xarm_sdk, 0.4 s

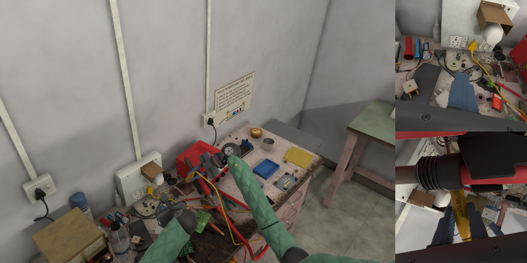R 956 -86 176, 30 80 -52, -84 -3 -54, 21. L 867 107 170, 85 3 -53, 4 -100 0, 0. Base. Camera 160 386 1095, 68 -43 -59, -54 -84 0
right.set_servo_cartesian([955.6, -86.2, 175.6, -133.9, 42.0, -53.0])
right.set_gripper_position(163)
left.set_servo_cartesian([867.1, 107.2, 169.6, 179.5, -58.1, 2.4])
left.set_gripper_position(0)
base.move(0.0, 0.0, 0.0)

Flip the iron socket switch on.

right.set_servo_cartesian([960.6, -85.9, 166.4, -133.9, 41.9, -53.2])
right.set_gripper_position(0)
left.set_servo_cartesian([867.2, 107.2, 169.6, 179.7, -58.1, 2.3])
left.set_gripper_position(3)
base.move(-0.2, 0.0, 0.0)
